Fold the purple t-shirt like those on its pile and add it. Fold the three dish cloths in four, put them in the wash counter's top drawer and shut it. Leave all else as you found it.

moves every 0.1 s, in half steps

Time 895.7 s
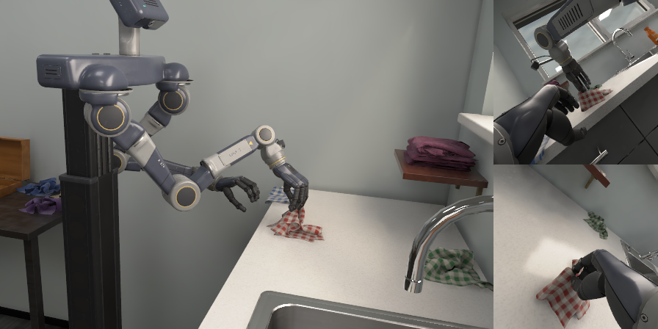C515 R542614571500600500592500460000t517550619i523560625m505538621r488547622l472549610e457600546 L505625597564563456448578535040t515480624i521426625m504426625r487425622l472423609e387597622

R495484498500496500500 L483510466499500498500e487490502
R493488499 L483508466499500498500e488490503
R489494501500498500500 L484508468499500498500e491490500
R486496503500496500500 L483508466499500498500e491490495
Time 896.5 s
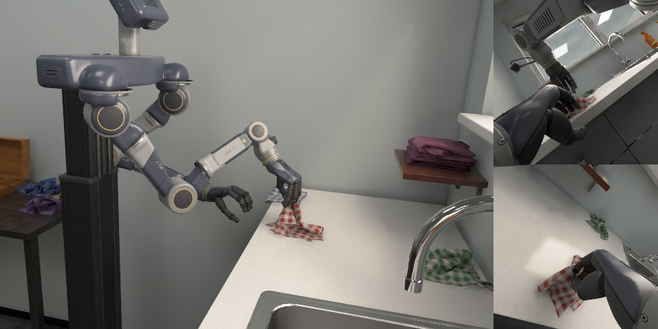C515 R536612573500600500594500465000t517550619i523560625m505538621r488547622l472549610e454602546 L500628582566560455450580534040t515480624i521426625m504426625r487425622l472423609e383593622

R470500508 L486504467499500498500e497496504
R470498506500498500500 L488502470e499498503
R478498504 L491500478499500498500e501500502
R486500503500498500500 L496500487
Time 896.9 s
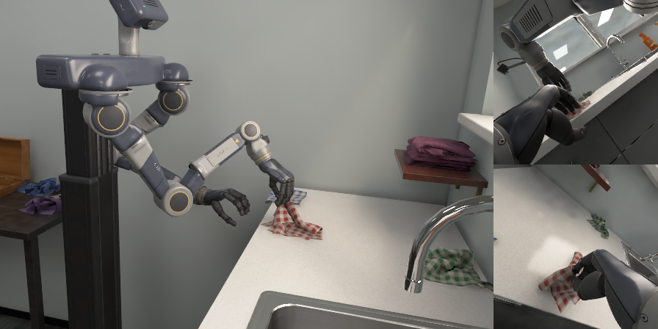C515 R531612574500600500594500466000t517550619i523560625m505538621r488547622l472549610e451604545 L498629576567559455451581533040t515480624i521426625m504426625r487425622l472423609e382593623

R492500502 L497500495
hold
L497500499
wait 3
R493500499
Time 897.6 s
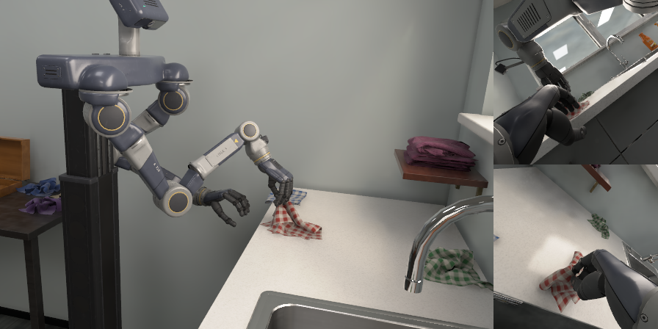C515 R530612574500600500594500467000t517550619i523560625m505538621r488547622l472549610e451604545 L498629576567559455451581533040t515480624i521426625m504426625r487425622l472423609e382593622

R487502502
R482504504
R479506503
R478506504
